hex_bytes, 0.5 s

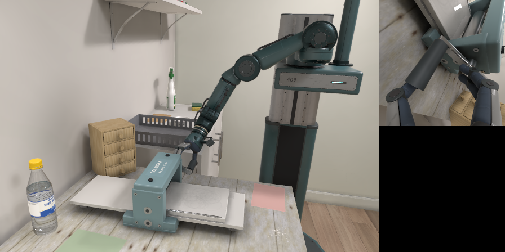R -13 446 903, -43 63 -65, -56 -75 -36, 57, tips 0 -37 123, 10 35 123, -10 35 123. Camera 518, 1 32 95, 100 -3 0

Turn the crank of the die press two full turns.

928B565108008008007478008137FC800800800800800800
